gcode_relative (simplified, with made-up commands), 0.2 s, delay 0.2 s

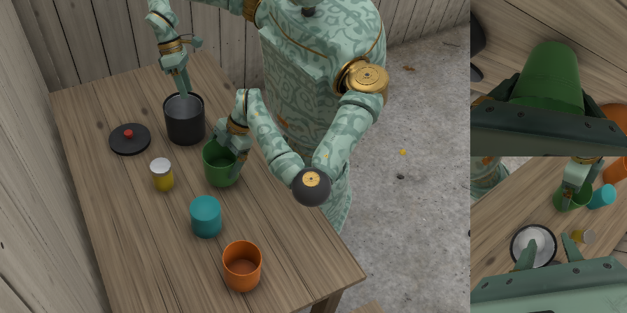R 436 -122 201, -2 46 -89, 60 71 35, 49. L 444 75 80, 43 -3 -90, -8 99 -7, 105. Base. Camera 866 805 1090, -35 -54 -76, -84 55 0

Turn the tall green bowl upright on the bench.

T2 G91 G1 X0.6 Y1.3 Z-9.1 A1.4 B-0.6 C-1.1 S93.7
